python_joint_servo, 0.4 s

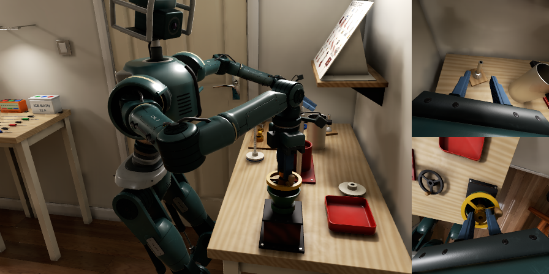R joints 90 53 -80 105 -87 99 -156, 451 -244 209, 0 0 -100, 46 -89 0, 25. L joints 79 80 -102 69 -25 22 -69, 567 569 126, 83 -17 -53, -20 -98 0, 44. Torso joints 408. Base. Camera 456 -1024 633, -24 89 -38, 97 24 -6
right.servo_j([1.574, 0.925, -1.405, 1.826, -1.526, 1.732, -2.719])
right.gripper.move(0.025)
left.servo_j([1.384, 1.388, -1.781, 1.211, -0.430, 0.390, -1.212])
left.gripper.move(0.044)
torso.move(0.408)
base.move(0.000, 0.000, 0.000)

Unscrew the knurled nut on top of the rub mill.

right.servo_j([1.581, 0.932, -1.413, 1.832, -1.519, 1.721, -2.420])
right.gripper.move(0.040)
left.servo_j([1.383, 1.388, -1.781, 1.212, -0.430, 0.390, -1.213])
